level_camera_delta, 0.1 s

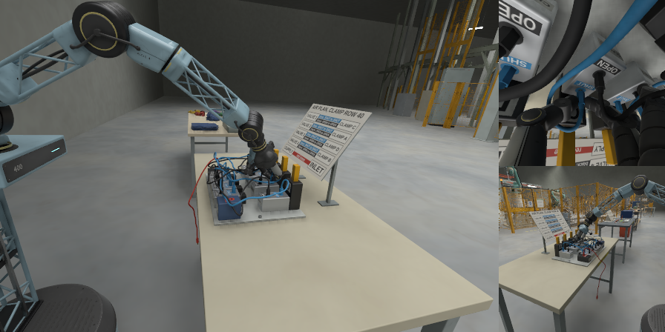R 112 351 904, 36 82 45, -71 -8 70, 5, tips 0 -17 174, 30 101 174, 0 12 177, -30 97 175. Base. Camera 1309, 2 32 95, 100 -5 0

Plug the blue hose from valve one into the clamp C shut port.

R501517501499500500495t500530484i500499501m500454469r500498501 B500500500
